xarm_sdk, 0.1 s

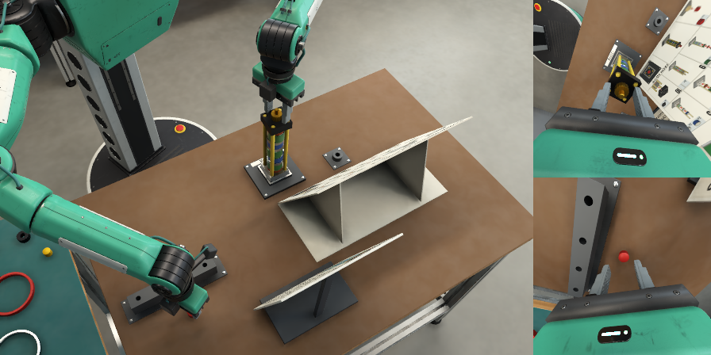R 704 -401 55, 0 0 -100, 98 18 0, 44. L 599 28 255, 0 0 -100, 100 0 0, 42. Camera 1061 -548 1080, -36 42 -83, 76 65 0
right.set_servo_cartesian([703.7, -401.5, 54.8, -179.8, -0.1, 100.2])
right.set_gripper_position(342)
left.set_servo_cartesian([598.6, 28.0, 255.2, 180.0, -0.1, 89.8])
left.set_gripper_position(327)

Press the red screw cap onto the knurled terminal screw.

right.set_servo_cartesian([705.4, -398.3, 44.8, -179.8, -0.1, 100.2])
left.set_servo_cartesian([598.5, 28.0, 255.2, 180.0, -0.1, 89.8])
